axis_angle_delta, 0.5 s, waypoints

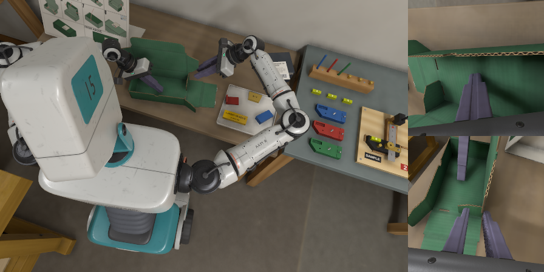R 504 -154 93, -3 71 -71, 100 4 0, 25. L 446 4 16, 3 -54 -84, -2 84 -54, 0. Base. Camera -96 -227 929, 37 1 -93, 15 -99 5

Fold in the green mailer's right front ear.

right position: -9.9 -2.5 -0.3; rotation: -0.04 0.79 0.61 0.4; gripper: 0.8
left position: 0.0 0.1 -1.2; rotation: 0.94 0.33 0.08 1.1
base: 0.0 0.0 0.0
